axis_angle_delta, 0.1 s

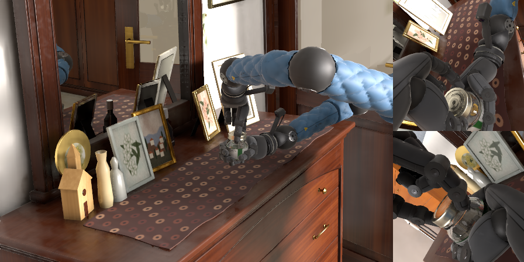R 514 308 108, -29 96 -3, 96 29 -2, 15, tips 11 30 119, 26 69 123, 6 55 119, -14 43 56. L 517 273 153, 4 2 -100, -50 86 0, 22, tips 9 -22 122, 26 -76 123, 6 -45 63, -14 -43 56. Camera -296 1724 688, 52 -80 -30, -84 -53 -5

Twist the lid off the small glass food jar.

right position: 0.2 0.5 -0.2; rotation: 0.00 -0.71 -0.71 1.3; gripper: 0.1; thumb: 1.0 4.2 -2.1; index: -0.1 -1.1 -0.1; middle: 0.0 -1.7 -0.8; ring: 0.0 0.0 0.0
left position: 1.4 0.8 0.1; rotation: -0.05 -0.06 1.00 11.4; gripper: 0.8; thumb: 1.8 -4.9 -2.4; index: -0.4 5.4 -2.9; middle: 0.0 0.0 0.0; ring: 0.0 0.0 0.0
